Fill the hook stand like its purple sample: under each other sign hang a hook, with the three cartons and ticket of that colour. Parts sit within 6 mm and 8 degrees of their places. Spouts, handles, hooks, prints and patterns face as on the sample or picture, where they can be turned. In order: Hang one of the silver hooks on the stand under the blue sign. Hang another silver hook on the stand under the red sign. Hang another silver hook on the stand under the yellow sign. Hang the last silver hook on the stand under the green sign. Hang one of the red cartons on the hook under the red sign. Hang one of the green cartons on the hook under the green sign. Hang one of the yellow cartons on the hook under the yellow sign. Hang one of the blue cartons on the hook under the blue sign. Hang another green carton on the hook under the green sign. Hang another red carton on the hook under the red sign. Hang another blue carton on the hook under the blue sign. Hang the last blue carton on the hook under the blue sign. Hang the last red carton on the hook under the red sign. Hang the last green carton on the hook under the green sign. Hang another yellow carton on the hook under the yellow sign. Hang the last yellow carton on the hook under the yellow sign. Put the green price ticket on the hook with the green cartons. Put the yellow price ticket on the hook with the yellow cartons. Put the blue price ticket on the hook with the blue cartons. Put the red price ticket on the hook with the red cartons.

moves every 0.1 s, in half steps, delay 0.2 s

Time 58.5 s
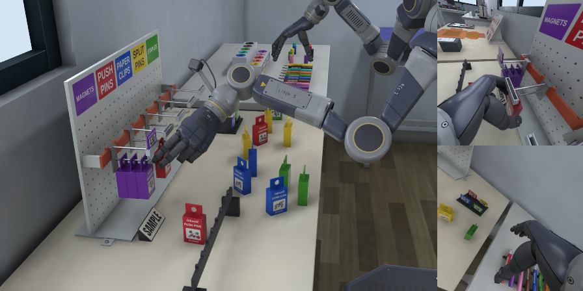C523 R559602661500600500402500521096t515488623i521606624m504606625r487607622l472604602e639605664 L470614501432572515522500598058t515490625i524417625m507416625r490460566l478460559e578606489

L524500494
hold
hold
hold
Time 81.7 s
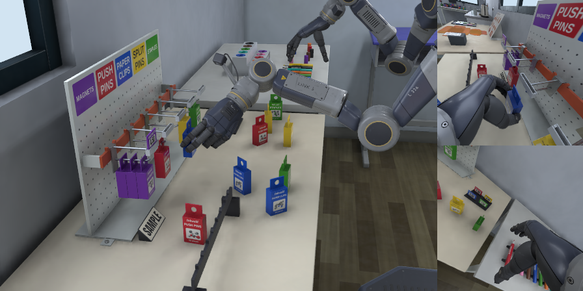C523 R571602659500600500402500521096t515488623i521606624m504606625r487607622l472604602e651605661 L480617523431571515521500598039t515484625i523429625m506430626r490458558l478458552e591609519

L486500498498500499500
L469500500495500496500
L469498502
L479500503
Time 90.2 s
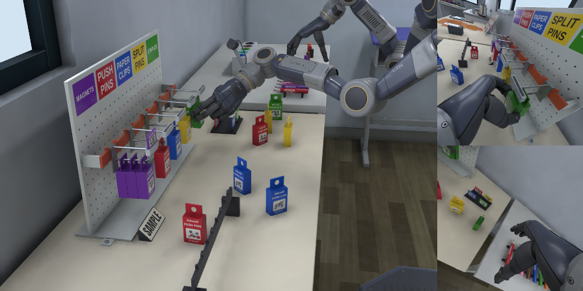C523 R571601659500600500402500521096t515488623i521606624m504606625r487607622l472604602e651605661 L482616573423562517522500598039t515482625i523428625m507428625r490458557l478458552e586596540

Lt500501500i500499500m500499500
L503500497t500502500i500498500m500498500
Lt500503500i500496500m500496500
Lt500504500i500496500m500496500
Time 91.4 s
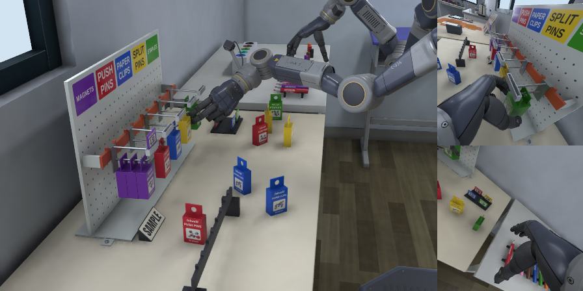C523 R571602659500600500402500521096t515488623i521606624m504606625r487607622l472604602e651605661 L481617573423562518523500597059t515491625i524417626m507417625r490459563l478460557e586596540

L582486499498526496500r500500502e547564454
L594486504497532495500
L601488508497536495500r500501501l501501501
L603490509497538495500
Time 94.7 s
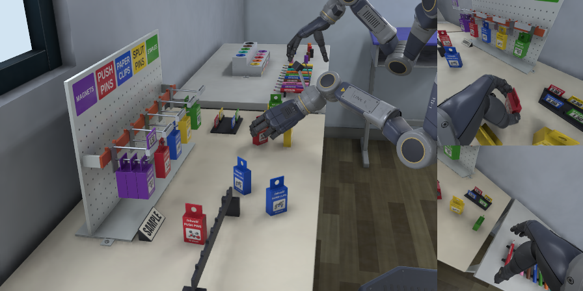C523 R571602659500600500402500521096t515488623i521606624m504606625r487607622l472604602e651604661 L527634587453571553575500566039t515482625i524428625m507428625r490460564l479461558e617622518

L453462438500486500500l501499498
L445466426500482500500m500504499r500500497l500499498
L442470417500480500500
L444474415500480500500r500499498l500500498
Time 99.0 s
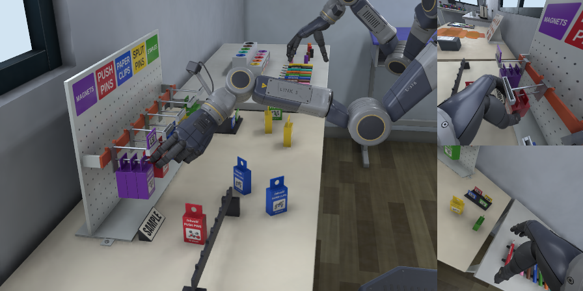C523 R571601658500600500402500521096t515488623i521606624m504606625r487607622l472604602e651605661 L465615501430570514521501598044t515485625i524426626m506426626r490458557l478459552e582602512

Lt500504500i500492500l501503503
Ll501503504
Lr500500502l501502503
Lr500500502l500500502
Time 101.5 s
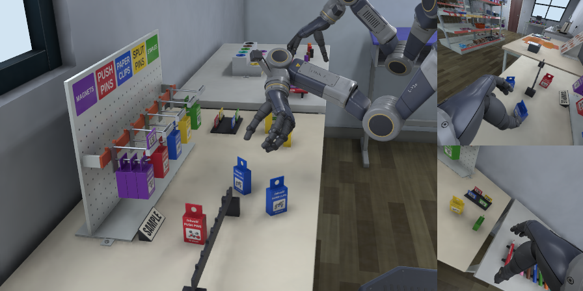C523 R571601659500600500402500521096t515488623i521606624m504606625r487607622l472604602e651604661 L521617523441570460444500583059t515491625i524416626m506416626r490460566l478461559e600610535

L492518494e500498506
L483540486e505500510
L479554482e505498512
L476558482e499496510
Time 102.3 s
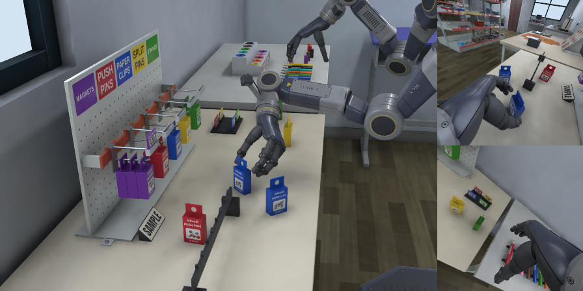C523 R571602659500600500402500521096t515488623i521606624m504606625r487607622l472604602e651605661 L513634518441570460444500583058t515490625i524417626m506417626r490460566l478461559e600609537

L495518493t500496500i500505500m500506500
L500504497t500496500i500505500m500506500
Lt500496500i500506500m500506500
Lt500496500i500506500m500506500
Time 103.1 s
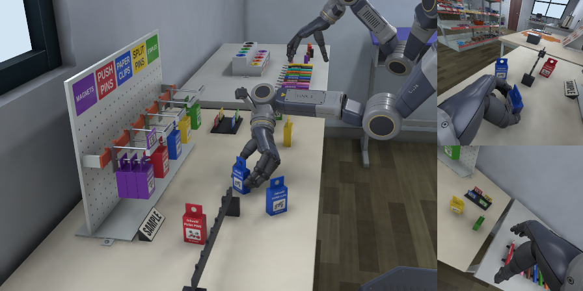C523 R571602659500600500402500521096t515488623i521606624m504606625r487607622l472604602e651605661 L511639517442571460444500583040t515484625i524429626m506429626r490460566l478461559e598609536

Lt501490499m500504499r500500497
L503498497m500504499r500500497l501500497
Li500504499r500500497
Lr500500497l500500498
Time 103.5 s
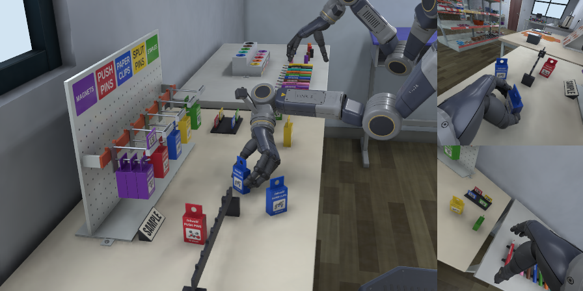C523 R571602659500600500402500521096t515488623i521606624m504606625r487607622l472604602e651604661 L511639517442571460444500583039t515483624i523429626m506429625r490460564l479461557e598609536

Lr500500497l500500498
hold
L500492497r500499498l501499498
L500478497500502500500
L496466499500508500500
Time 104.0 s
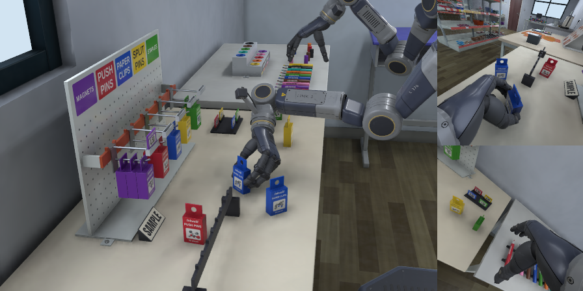C523 R571602659500600500402500521096t515488623i521606624m504606625r487607622l472604602e651605661 L511639517442571460444500583039t515483624i524429625m506429625r490460560l479461554e598609536

L489464501500516500500r500499498l500499499
L479464500500524500500
L469466502500532500500
L461468503500536500500
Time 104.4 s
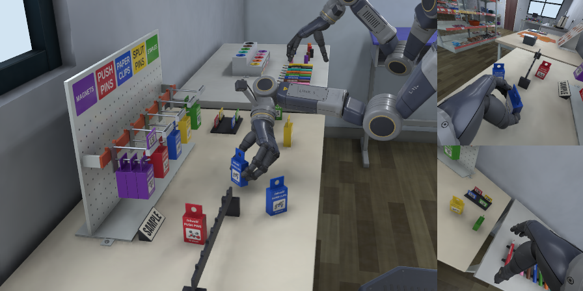C523 R571602659500600500402500521096t515488623i521606624m504606625r487607622l472604602e651605661 L509632517439571465451500587039t515483624i524429625m506429625r490459558l479459553e599610535

L458470503500536500500
L456470505502536501500
L456472505502536501500
L455472504499536502500
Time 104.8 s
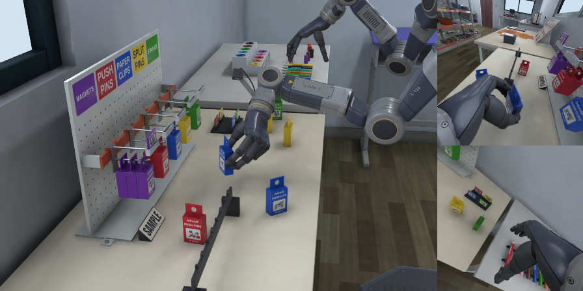C523 R571602659500600500402500521096t515488623i521606624m504606625r487607622l472604602e651604661 L500625519432571483475500597039t515483624i524429625m506429625r490459558l479459552e599611533

L455470504499536502500
L456472505502534501500
L459474505502532501500
L462482504500528500500
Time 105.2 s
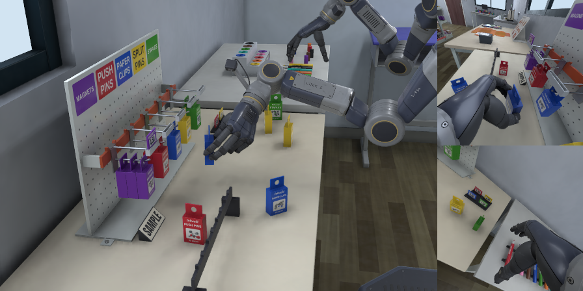C523 R571602659500600500402500521096t515488623i521606624m504606625r487607622l472604602e651605661 L489619521430571501502500600039t515483624i524429625m506429625r490459558l479459552e597610530

L464492506499520502500
L473500504500512503500
L489502501
hold
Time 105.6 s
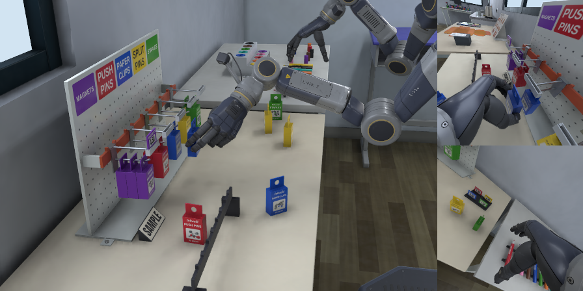C523 R571601659500600500402500521096t515488623i521606624m504606625r487607622l472604602e651605661 L481616523431571514520500598039t515483624i524429625m506429625r490459558l479459552e594609529

L503498497
hold
L493498499500500497500
L476498500498498493500
L470498501498498493500
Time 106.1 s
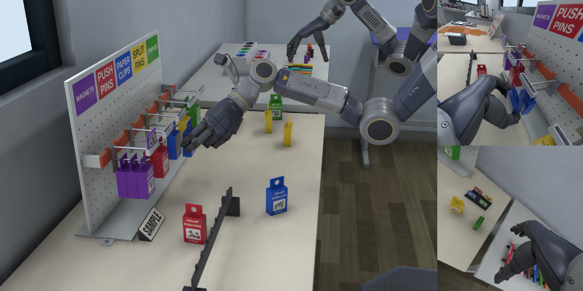C523 R571601659500600500402500521096t515488623i521606624m504606625r487607622l472604602e651605661 L480617523431571515521500598039t515483624i524429625m506429625r490459558l479459552e593608529

L477500502t501492499m500505498r499499500
L483502501
L486502501
L486502501
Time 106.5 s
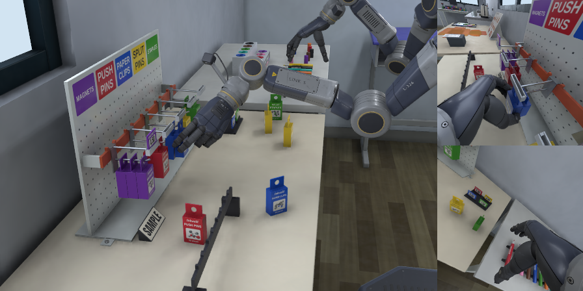C523 R571602659500600500402500521096t515488623i521606624m504606625r487607622l472604602e651605661 L474617524434573514521500598039t515483624i524429625m507429625r490458558l479459552e588603530

L487504502
L490504502t500496500i500502500m500502500
Lt499500500i500500501m500500501
L501500498t500501500i500498500m500499500
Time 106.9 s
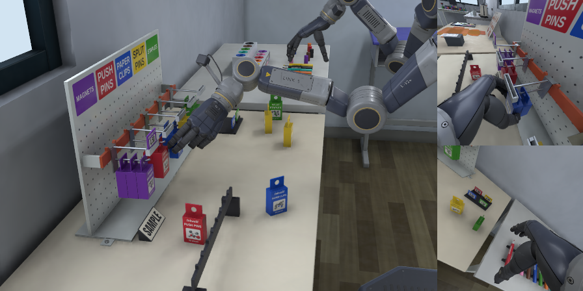C523 R571601659500600500402500521096t515488623i521606624m504606625r487607622l472604602e651605661 L471618525433573514521500598039t515484624i524429625m507429625r490458558l479459552e585601530

L503500497500500500500t500503500i500497500m500497500
Lt501504500i500496499m500496499
Lt500507500i500490500m500490500r500500502l500500502
Lt500504500i500490500m500490500r500501505l500500503
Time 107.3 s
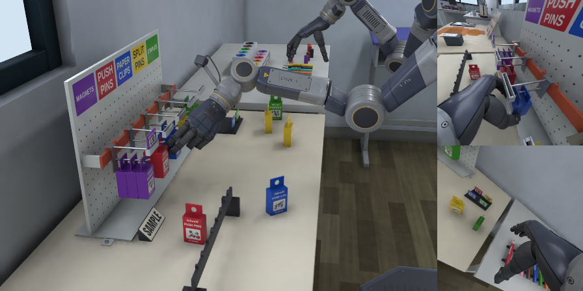C523 R571601659500600500402500521096t515488623i521606624m504606625r487607622l472604602e651605661 L470618525433573514521500598044t515486625i524427626m507427626r490458558l479459552e585601530

Li500493500r500500504l500500503
Lr500500503l501502503
Lr500500502l501502503
L503498497t500499500r500500502l501501503
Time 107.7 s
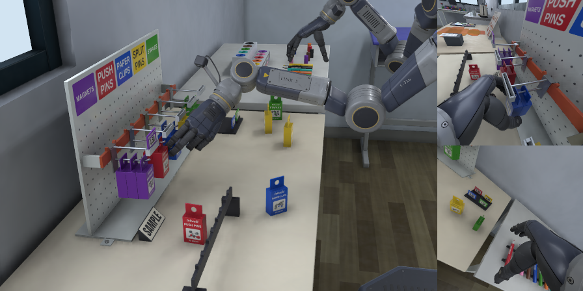C523 R571601659500600500402500521096t515488623i521606624m504606625r487607622l472604602e651605661 L470618525434573514521500598059t515491625i524416626m507416625r490459562l478459556e585601530

L518496492500504500500r500500502l500500502
L540494481500510500500
L561494468502518501500r500501501
L576492454502528501500r500501501
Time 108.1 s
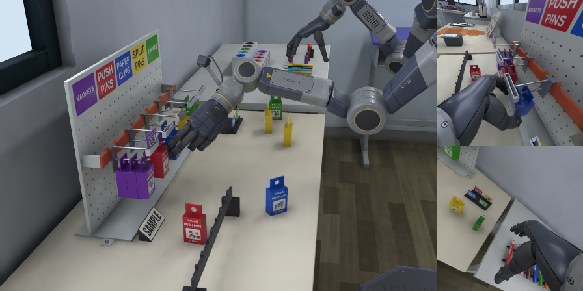C523 R571602659500600500402500521096t515488623i521606624m504606625r487607622l472604602e651605661 L474618523434574516524501597059t515490625i524416625m507416625r490459565l478461559e589605529

L583490440502534501500
L586488434502536501500
L585488431502538501500
L583490431502538501500
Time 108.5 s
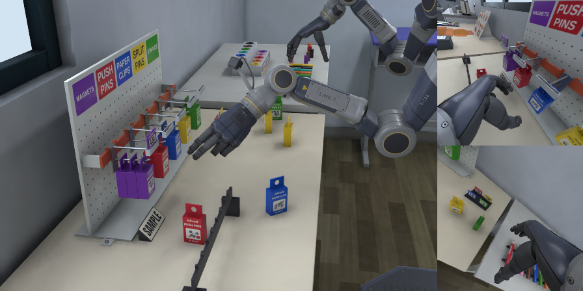C523 R571601658500600500402500521096t515488623i521606624m504606625r487607622l472604602e651605661 L492616512439573532546500589059t515490625i524416625m507416625r490460566l478461559e605617520

L583490431502538501500
L583490431502538501500
L581492430502540501500
L580496431502540501500
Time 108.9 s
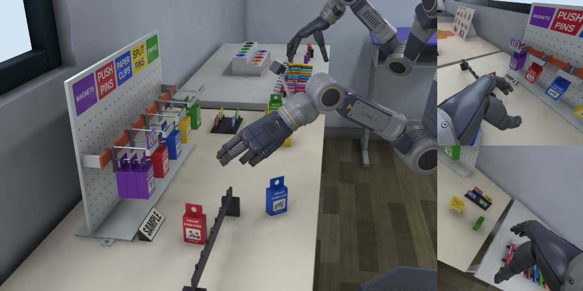C523 R571601658500600500402500521096t515488623i521606624m504606625r487607622l472604602e651604661 L510614498450572548568499573059t515490625i524416625m507416625r490460566l478461559e616622512

L579498436502538501500
L573500439502536501500
L560508451502526501500
L544520470500516500500
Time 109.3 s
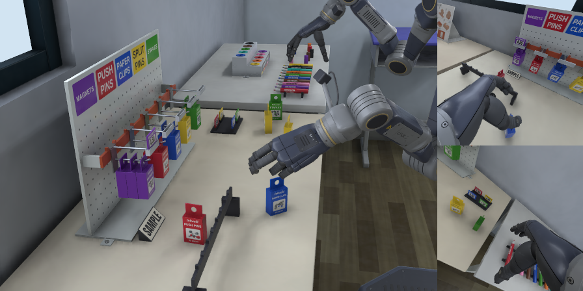C523 R571601658500600500402500521096t515488623i521606624m504606625r487607622l472604602e651604661 L527614484464571561586500551059t515490625i524416625m507416625r490460566l478461559e617623507

L526520485
L510508495500502500500
hold
hold
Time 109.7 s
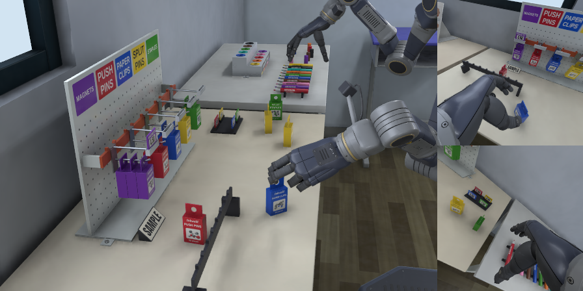C523 R571601658500600500402500521096t515488623i521606624m504606625r487607622l472604602e651604661 L534617480468571563589500545059t515490625i524416625m507416625r490460566l478461559e618623506

hold
L498518509
L493540518
L489554525
L488558526
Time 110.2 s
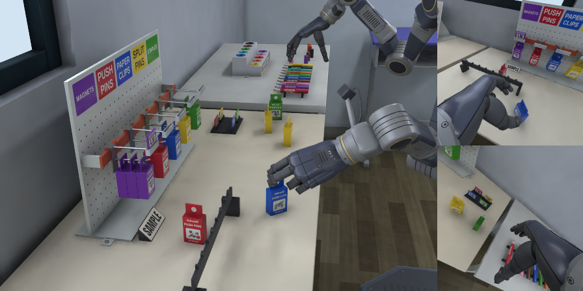C523 R571601658500600500402500521096t515488623i521606624m504606625r487607622l472604602e651604661 L533621482468571563589500545059t515490625i524416625m507416625r490460566l478461559e621624507

L488558529
L488554526t500496500i500504500m500504500
L490546521t500495500i500505500m500505500
L494534516i500505500m500505500
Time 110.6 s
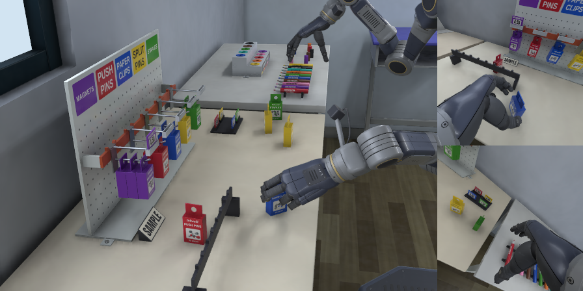C523 R571601658500600500402500521096t515488623i521606624m504606625r487607622l472604602e651604661 L530634488468571563589500545057t515489625i524417625m507417625r490460566l478461559e628625509

L498518509t500496500i500505500m500505500
Lt500496500i500505500m500505500
Lt500496500i500505500m500505500
Lt500496500i500505500m500505500
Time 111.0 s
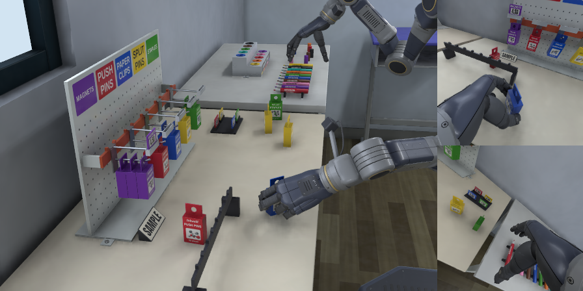C523 R571601658500600500402500521096t515488623i521606624m504606625r487607622l472604602e651604661 L529639490468571563589500545045t515484625i524424626m507424625r490460566l478461559e631625510

L501498498t500499500i500506500m500505500
Li500501500m500501500
L501496498t500493499i499502499m500502499r500500499l501500499
L501486498t501490498r500500497l501500497
L499472502500498500500t501490499i499504500m499504499
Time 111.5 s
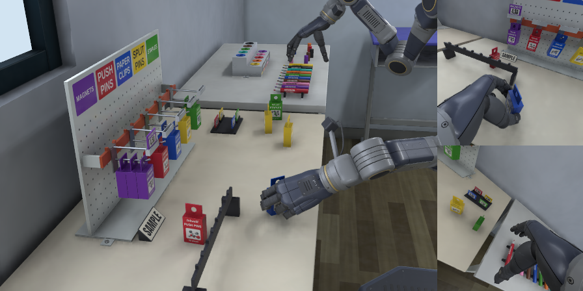C523 R571601658500600500402500521096t515488623i521606624m504606625r487607622l472604602e651604661 L529639490468571563589500545041t515484625i524428626m507427626r490460566l478461559e631625510

L485464508500490500500t501492499i500505500r500500497
L472460518500482500500i500505499r500500497l500500498
L458462527500474500500l500500498
L446464535500468500500t500492499r500500497l500499498
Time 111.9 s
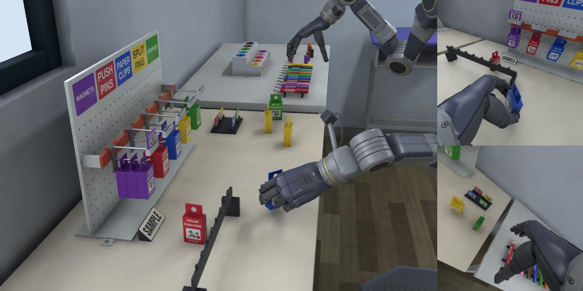C523 R571601658500600500402500521096t515488623i521606624m504606625r487607622l472604602e651604661 L526633491465571561587500549039t515481624i524427626m506427626r490460562l479460556e629625510

L441468539500466500500
L440472543500464500500m500504499r500499498l500499498
L440474546500464500500
L440474546500464503500
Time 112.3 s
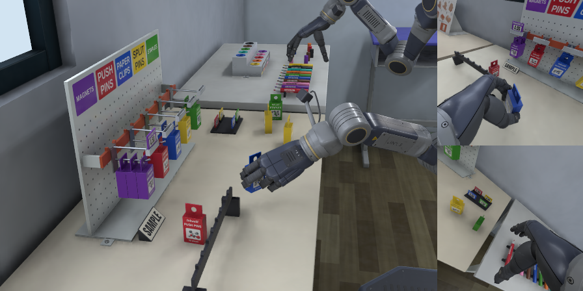C523 R571601658500600500402500521096t515488623i521606624m504606625r487607622l472604602e651604661 L514626499452571552573499568039t515482624i524428625m506427626r490460559l478459554e624624511

L443476546500464500500r500499499
L443478548500464500500
L443478548500464500500
L444480550500464500500
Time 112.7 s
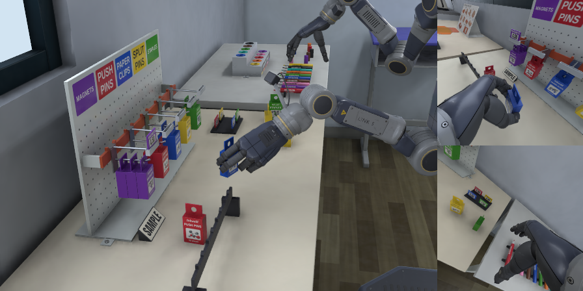C523 R571601658500600500402500521096t515488623i521606624m504606625r487607622l472604602e651604661 L500620509440571537553499585039t515482624i524428625m506427626r490459558l478459552e613621517

L447482547499466502500
L450486544499470502500
L456492533500478500500
L462498523502488501500
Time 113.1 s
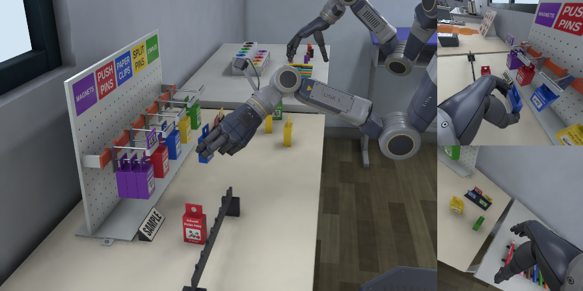C523 R571602659500600500402500521096t515488623i521606624m504606625r487607622l472604602e651604661 L487617519433571521529500596039t515482624i524428625m506427626r490458558l478459552e599613526

L479502509
L494500500500498500500
L501498496
hold
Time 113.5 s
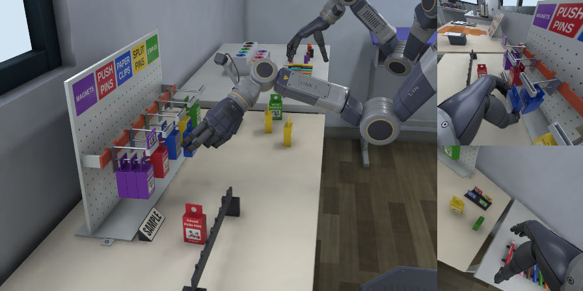C523 R571602659500600500402500521096t515488623i521606624m504606625r487607622l472604602e651605661 L480617524431571515521500598039t515482624i524428625m506427626r490458558l478459552e594609529

L500498497
L484500500
L469500502498498499500
L472500502
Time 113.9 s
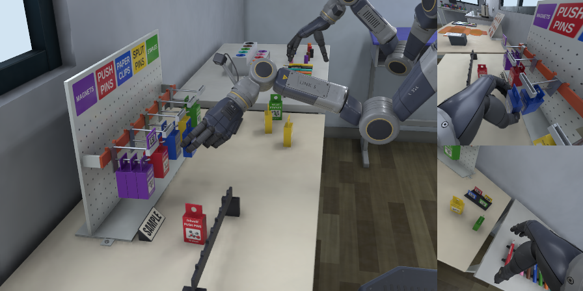C523 R571601659500600500402500521096t515488623i521606624m504606625r487607622l472604602e651605661 L479617523431571515521500598039t515482624i524428625m506427626r490458558l478459552e593608529

L482500503
L485502503
L485504503
L483504501
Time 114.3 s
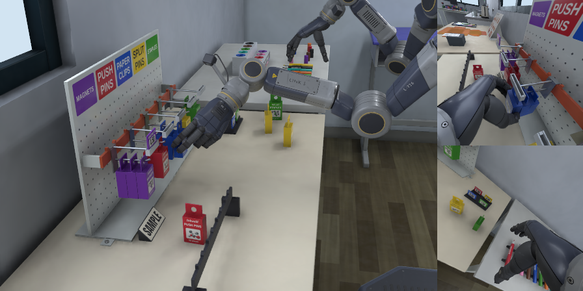C523 R571602659500600500402500521096t515488623i521606624m504606625r487607622l472604602e651605661 L474617524432572514520501598039t515482624i524428625m506427626r490458558l478459552e588604530

L483502501
L490500499
L498500499t500494499i500503500m500503499r500499500
L503502500t500498500i500501500m500501500r500499500
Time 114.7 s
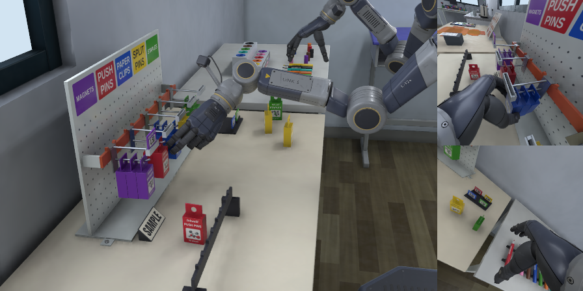C523 R571602659500600500402500521096t515488623i521606624m504606625r487607622l472604602e651605661 L470618525432572514520501598039t515482624i524428625m506427626r490458558l478459552e585601530

Lt500501500i500499500m500499500r500501500
Lt500502500i500498500m500498500r500501500
Lt500503500i500497500m500496500
Lt500504500i500496500m500496500
